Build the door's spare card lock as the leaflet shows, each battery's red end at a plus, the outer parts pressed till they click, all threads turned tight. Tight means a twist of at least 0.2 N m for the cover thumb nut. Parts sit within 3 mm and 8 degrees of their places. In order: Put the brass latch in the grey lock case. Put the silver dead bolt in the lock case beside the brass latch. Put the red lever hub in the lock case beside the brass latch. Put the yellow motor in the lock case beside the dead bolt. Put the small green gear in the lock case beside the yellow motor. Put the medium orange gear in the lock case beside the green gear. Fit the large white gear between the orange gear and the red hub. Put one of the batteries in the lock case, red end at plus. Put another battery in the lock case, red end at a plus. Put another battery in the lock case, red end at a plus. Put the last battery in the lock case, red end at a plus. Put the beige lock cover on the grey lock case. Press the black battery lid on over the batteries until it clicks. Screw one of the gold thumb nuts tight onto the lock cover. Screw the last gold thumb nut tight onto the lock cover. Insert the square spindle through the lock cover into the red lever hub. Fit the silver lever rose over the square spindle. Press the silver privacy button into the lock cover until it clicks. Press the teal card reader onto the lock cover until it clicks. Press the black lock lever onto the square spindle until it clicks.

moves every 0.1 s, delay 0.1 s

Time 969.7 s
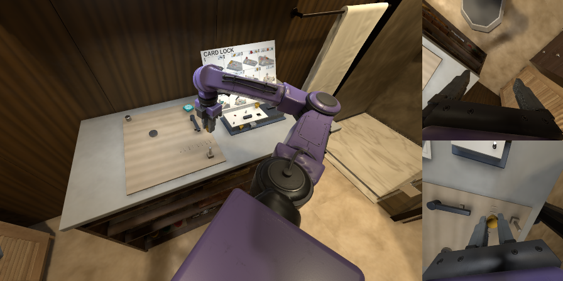C550 R500616368500600499576499434023e577573341 L400583248500600500440500420094e404532164 E447549

R567503547501460500500
R566508535501463500500
R558511525501468500500
R540510514500478500500
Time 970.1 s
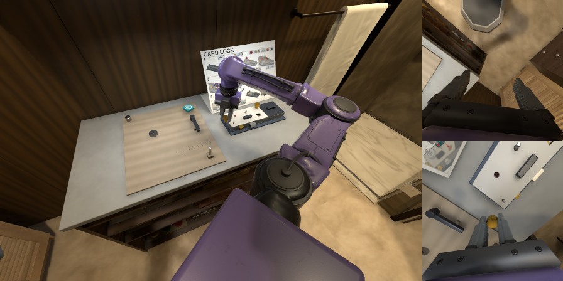C549 R522617383500600500597500475023e587572332 L400583248500600500440500420094e403532164 E447549

R522507507
hold
hold
hold
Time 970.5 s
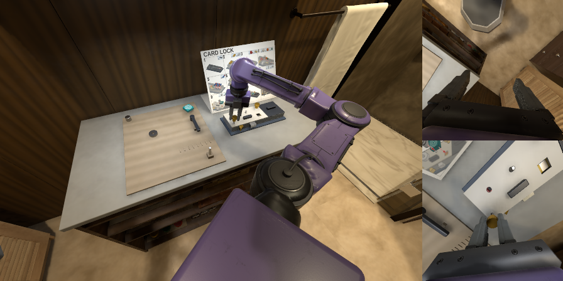C549 R527619385500600500599500485023e589573330 L400583248500600500440500420094e403532164 E447549

hold
R500505500
R500510500
R500513500
R499513500501503500500
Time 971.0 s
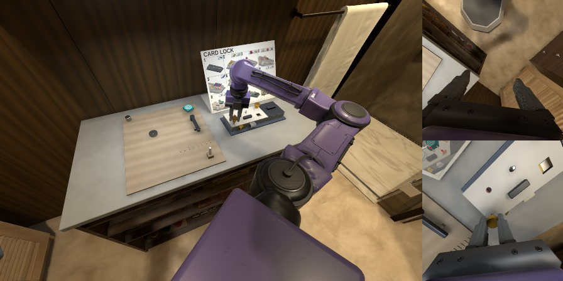C549 R527621385500600500599500485023e589573329 L400583248500600500440500420094e403532164 E447549

R500509499501521500500
R500505499501542500500
R500501500500560500500
R500501500500568500500
